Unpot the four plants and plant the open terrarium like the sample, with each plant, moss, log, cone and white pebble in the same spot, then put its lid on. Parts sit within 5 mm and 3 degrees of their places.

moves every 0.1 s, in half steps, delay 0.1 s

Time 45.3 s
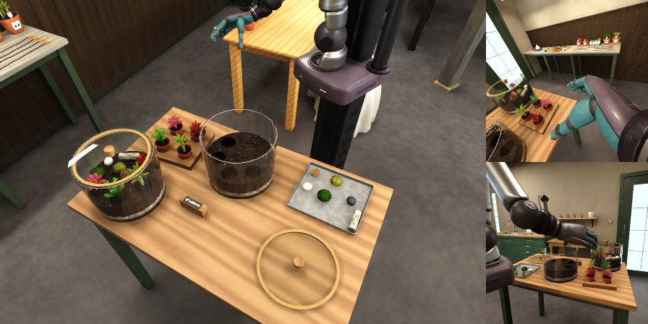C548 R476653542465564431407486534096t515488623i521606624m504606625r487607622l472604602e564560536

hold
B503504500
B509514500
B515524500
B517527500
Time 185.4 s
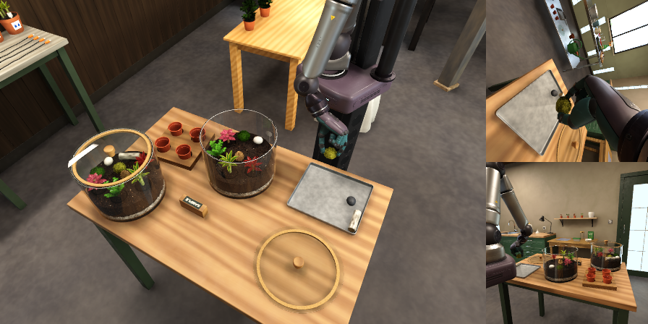C548 R561693435488590459596499471020t515523624i515571625m507544564r490541558l478541552e569567484

R391434531501508501500
R389436533501508501500
R389436533500508500500
R386436533500508500500
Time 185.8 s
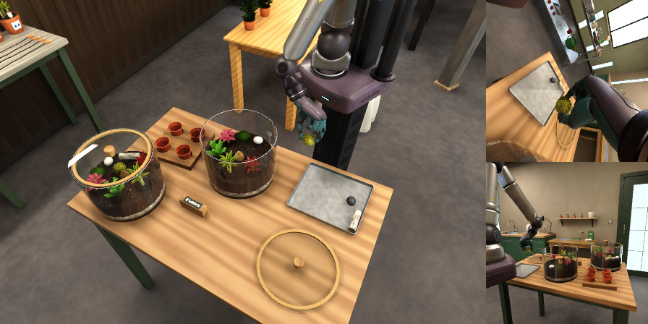C548 R542682440486591460594500466020t515523624i515571625m507544564r490541558l478541552e566564494

R386436533500508500500
R388436531500508500500
R388438531500508500500
R389440533500508500500
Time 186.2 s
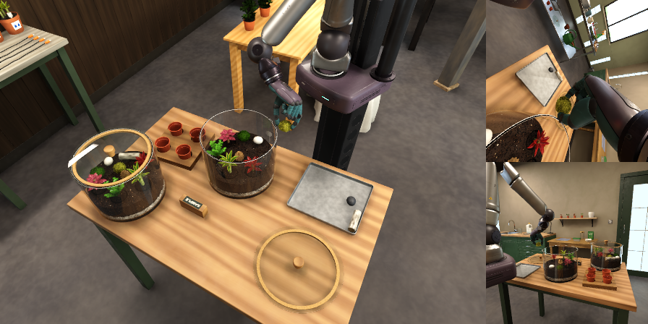C548 R523671445484590460593499462020t515523624i515571625m507544564r490541558l478541552e564563497

R388446534501510501500
R389476533501512501500
R399514528500512500500e440532441
R428558520500510500500
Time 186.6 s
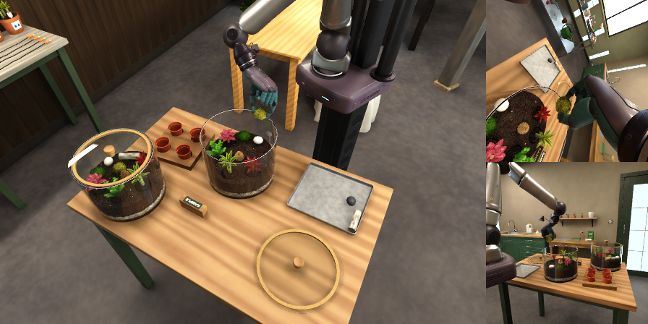C548 R504664450482591462590500457020t515523624i515571625m507544564r490541558l478541552e558565494

R459586512500508500500
R484598507
R499598504
R503594503
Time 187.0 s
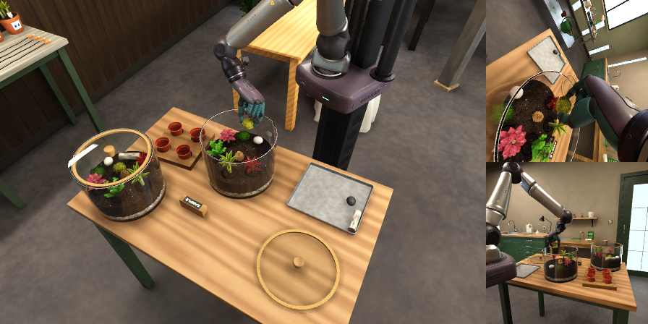C548 R496678452481591463588499453020t515523624i515571625m507544564r490541558l478541552e547572483

R503592503
R501592504
R501588504
R500576503
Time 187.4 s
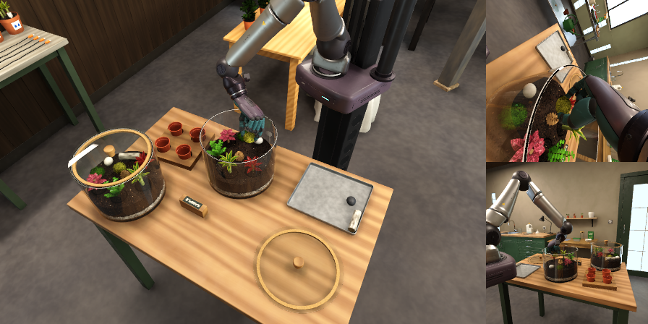C548 R496694452481591463588500453020t515523624i515571625m507544564r490541558l478541552e539579477

R501558501
R501534501
hold
hold
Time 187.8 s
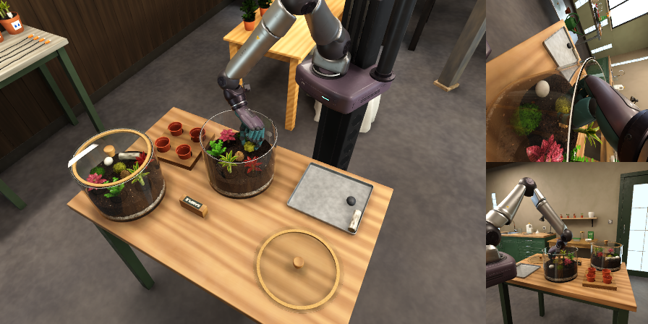C548 R496704452481591463588500453020t515523624i515571625m507544564r490541558l478541552e532585473

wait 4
R500508503
R500516503
R500522503
R500520503t500507499i500494499r500501500
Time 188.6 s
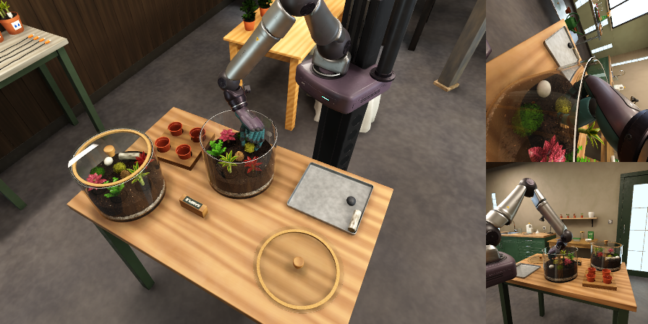C548 R496705452480591463588500453020t515523624i515571625m507544564r490541558l478541552e532587472

R500514503t500502500i500498500
Rt500499500i500501500r500499500
Rt500497500i500503500r500499500
R501498501t500496500i500504500
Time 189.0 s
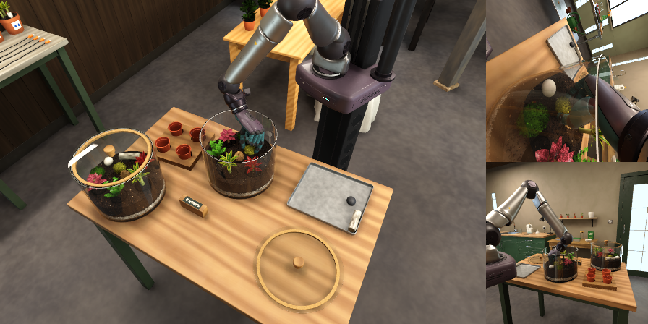C548 R496708452480591463588500453021t515522625i515572626m507544564r490542558l478541552e530588471

hold
Rm500499504r500500502l500499502
Rm500500506r500498503l500499504
Rm500499507r500499505l500499503
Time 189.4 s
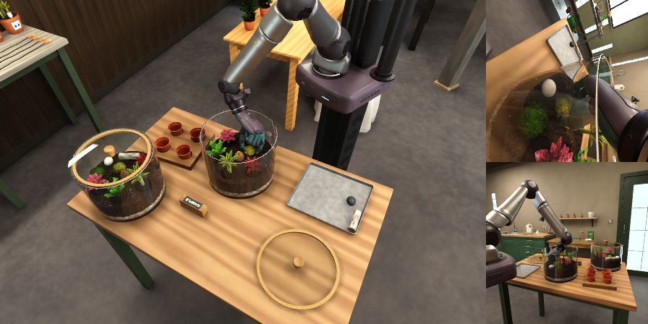C548 R496708452480591463588500453027t515518625i515576626m507544565r490541558l478541552e530588471

Rm500500506r500500504
Rr500500503l500500502
Rr500500502
Rr500500502
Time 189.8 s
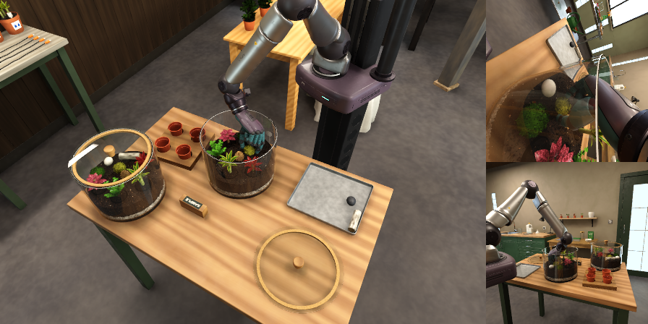C548 R496708452480591463588500453027t515518625i515576626m507544573r491540564l478540556e530588471

Rr499501502l501499503
R500496503
R500478503r500500501
R500458503500502500500
R503448503506508494500
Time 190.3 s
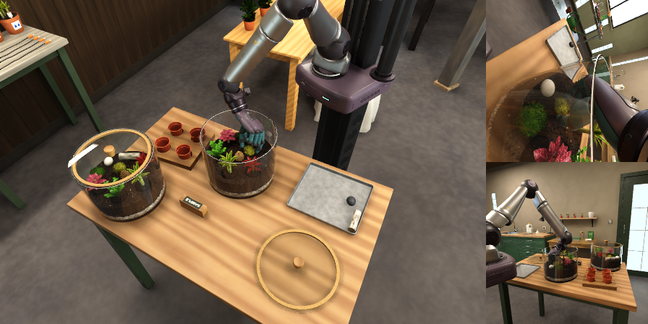C548 R496706452480591463588500453027t515518625i515576626m507544574r490540566l479539560e530588471

R503450503513516487500
R506458506519522479500
R506466509522526476500
R508472517523528478500
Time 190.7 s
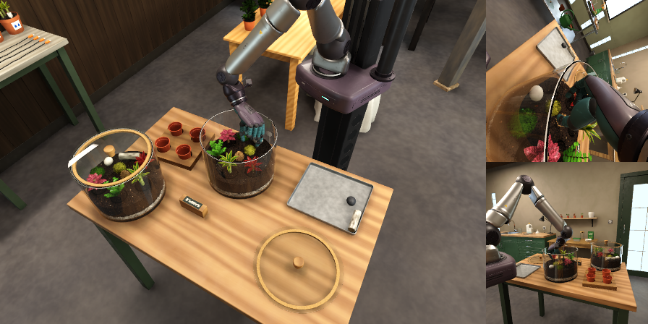C548 R497698453485595472583497445027t515518625i515576626m507544574r490540566l479539560e536583473

R512478521523528478500
R517484528523528478500
R518488530523528475500
R518492530523528475500
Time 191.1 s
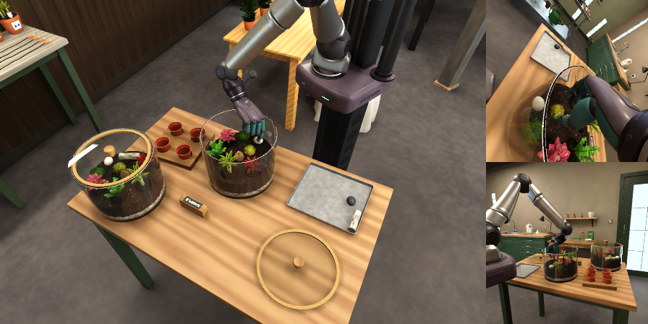C548 R499695457494599487572495431027t515518625i515576626m507544574r490540566l479539560e539581474

R517496528523528475500
R514504526523528478500
R511510523523528478500
R508518517521526479500
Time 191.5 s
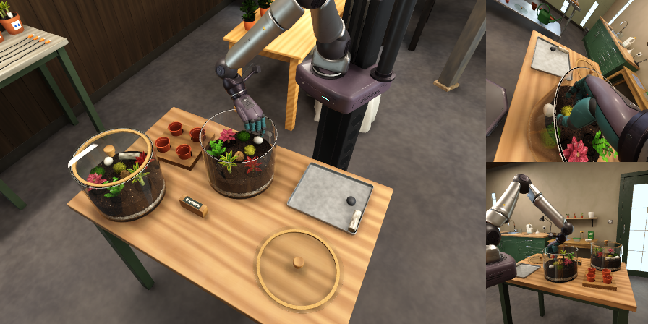C548 R502695462508600500559496419027t515518625i515576626m507544574r490540566l479539560e539582473

R506522511519524479500e485530473
R501520507514518483500
R500516503511514489500
R500510503507508493500
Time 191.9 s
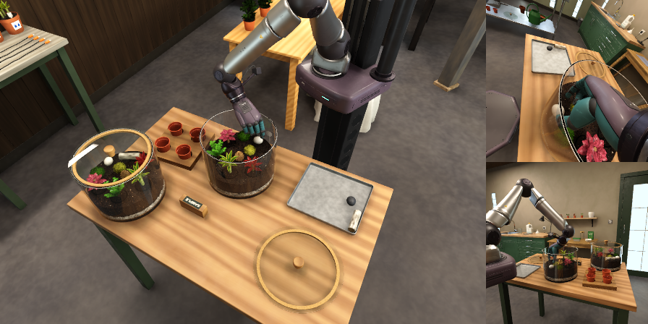C548 R503698464520598509547499412027t515518625i515576626m507544574r490540566l479539560e537586469

hold
hold
hold
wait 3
R501512501
